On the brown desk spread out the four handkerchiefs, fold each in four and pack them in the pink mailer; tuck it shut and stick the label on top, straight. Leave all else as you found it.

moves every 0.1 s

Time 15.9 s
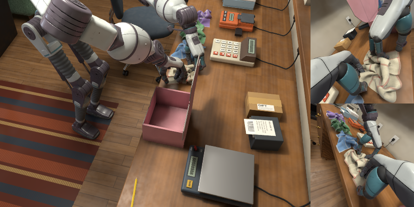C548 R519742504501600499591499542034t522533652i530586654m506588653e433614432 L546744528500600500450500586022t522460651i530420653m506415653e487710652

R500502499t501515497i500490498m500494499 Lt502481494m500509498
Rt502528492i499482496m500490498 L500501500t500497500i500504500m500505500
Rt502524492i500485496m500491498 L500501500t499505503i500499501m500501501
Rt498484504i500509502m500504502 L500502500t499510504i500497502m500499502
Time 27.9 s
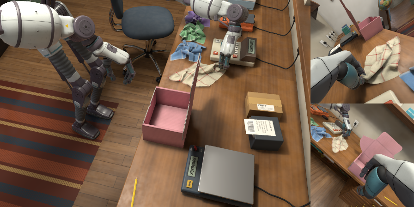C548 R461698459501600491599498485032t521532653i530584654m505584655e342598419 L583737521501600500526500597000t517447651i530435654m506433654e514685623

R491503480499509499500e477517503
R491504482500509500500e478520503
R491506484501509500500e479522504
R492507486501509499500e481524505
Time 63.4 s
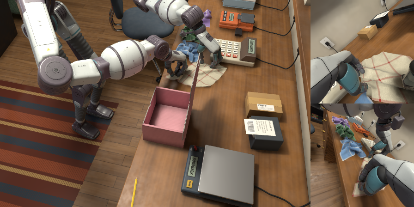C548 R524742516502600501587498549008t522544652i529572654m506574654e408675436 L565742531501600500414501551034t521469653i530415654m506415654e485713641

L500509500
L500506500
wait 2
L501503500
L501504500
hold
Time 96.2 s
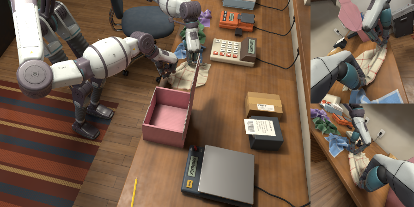C548 R512733503501600500598499518000t521549654i525567656m509556578e392674431 L543739532501600499477501597000t521453653i525434655m509444579e490705658

R501492501500502501500 L502478500500503501500
R502490502500503501500 L504479500500504501500
R503488505500503500500 L507479500500505500500
R505486506500504500500 L509481501501506500500
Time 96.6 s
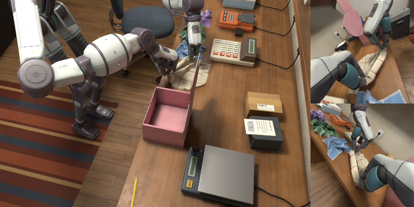C548 R513729504501600500599499514000t521549654i525567656m509556578e394673431 L544730532500600499482501598000t521453653i525434655m509444579e495702658

R506484508500504500500 L513480501501506501500
R507483510500504501500 L515481500500505501500
R508483511500504501500 L516483500500505501500
R508483510500503500500 L516485500500505500500
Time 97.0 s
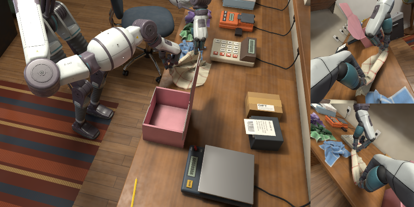C548 R516722508500600500600500508000t521549654i525567656m509556578e399674433 L550722532500600500491500600000t521453653i525434655m509444579e501697655

R506486508500502500500 L513488500500504500500
R504490506499502500500 L509492500
R502494503 L505497500500501500500
hold
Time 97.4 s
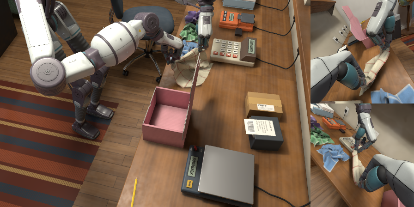C548 R518718511500600500600500506000t521549654i525567656m509556578e403674434 L554718532500600500495500600000t521453653i525434655m509444579e504694653

L501499500
R500500500
hold
hold
hold
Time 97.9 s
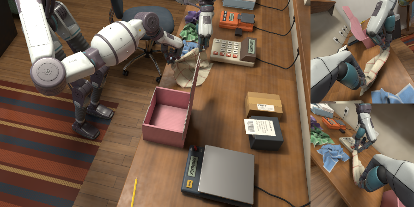C548 R518717511500600499600500506000t521549654i525567656m509556578e404674434 L555718532500600500495500600000t521453653i525434655m509444579e504694653

R501497502501501500500 L501497500500501500500
R503493505501502500500 L504493499500502500500
R505487509500503500500e514497504 L508486497500503500500
R506481513499504501500e519496505 L511481496500504500500
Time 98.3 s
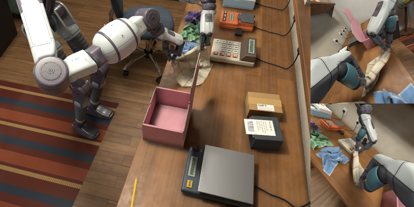C548 R519713513500600500600500502000t521549654i525567656m509556578e406674435 L557714531500600500498500600000t521453653i525434655m509444579e506692651

R508475516500506501500e524497509 L514475495500506500500
R509472519500507500500e528498511 L515472494500507501500
R509471520500507500500e530497513 L516470493501507500500
R509471520500507500500e531496514 L516470493500507500500
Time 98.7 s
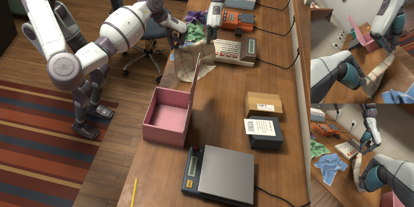C548 R523702521500600501600500492000t521549654i525567656m509556578e417672439 L563702528500600500508500600000t521453653i525434655m509444579e512686645

R510470520500507500500 L516469493500507500500
R509471520499507500500 L516471494500507500500
R510470519499507500500 L516470493500507500500
R510471519500507500500 L516471493500507500500
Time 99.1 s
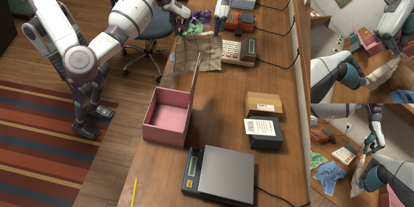C548 R527689529500600500598500482000t521549654i525567656m509556578e431670445 L570689525500600500518500598000t521453653i525434655m509444579e519677637

R508474518500507500500e529490516 L514473494500506500500
R507477515500506500500 L512477495500505500500
R505483511 L509484496500503499500
R503491507500502501500 L506490498500502499500
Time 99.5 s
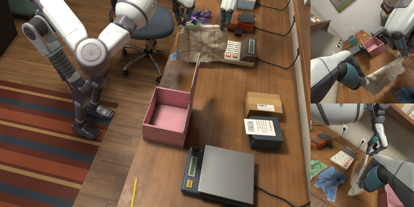C548 R529681535500600501597500475000t521550653i525566655m509556578e441667451 L574681524500600500525500597000t521453653i525434655m509444579e523670630

R501496503
Rt502512496i502488496
hold
hold
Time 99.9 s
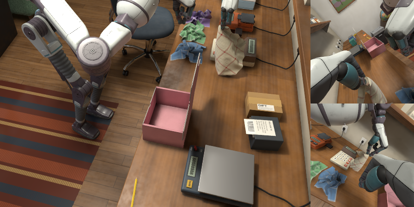C548 R530680535499600501597501474000t520551653i525565655m509556578e442666452 L575680523500600500525500597000t521453653i525434655m509444579e523669630

Rt502511497i502489496
Rt502510497i502490497m500500501 L500500500
Rt502511496i502489496
Rt502506498i501494498m500500499
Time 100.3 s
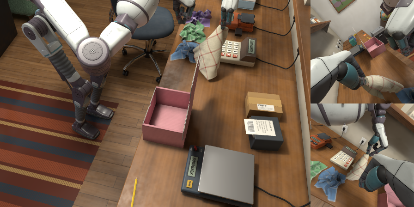C548 R530680535499600501597501474000t520551653i525565655m509556579e442666452 L575680523500600500525500597000t521453653i525434655m509444579e523669630

Rt501502499i500498499m500499503
Rt501504499i500497499m500499505
Rt501504499m500499505
Ri501496499
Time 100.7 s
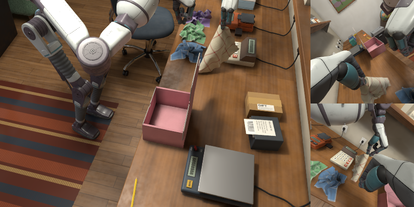C548 R530680535499600501597501474000t520550653i525566655m509555584e442666452 L575680523500600500525500597000t521453653i525434655m509444579e523669630

Rt501503499i501496499m500500502
hold
Rm500500501
Ri501497499
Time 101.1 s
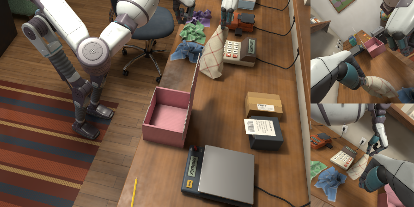C548 R530680535499600501597501474000t520550653i525566655m509555585e442666452 L575680523500600500525500597000t521453653i525434655m509444579e523669630

hold
hold
hold
hold
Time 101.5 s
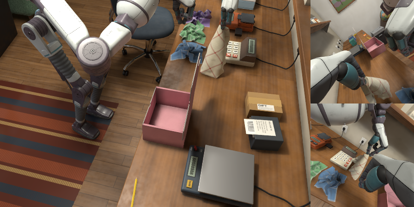C548 R530680535499600501597501474000t520550653i526566655m509555585e442666452 L575680523500600500525500597000t521453653i525434655m509444579e523669630

hold
hold
hold
hold
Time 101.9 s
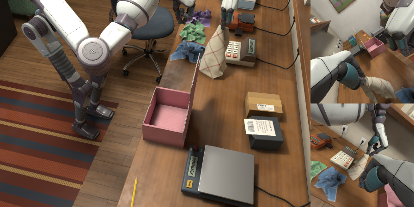C548 R530680535499600501597501474000t520550653i526566655m509555585e442666452 L575680523500600500525500597000t521453653i525434655m509444579e523669630

hold
hold
Rt500502498
Ri500498499
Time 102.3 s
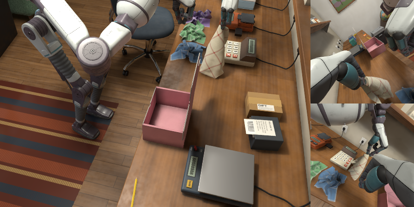C548 R530680535499600501597501474000t520550652i526566655m509555585e442666452 L575680523500600500525500597000t521453653i525434655m509444579e523669630

Rt501502499
hold
hold
hold
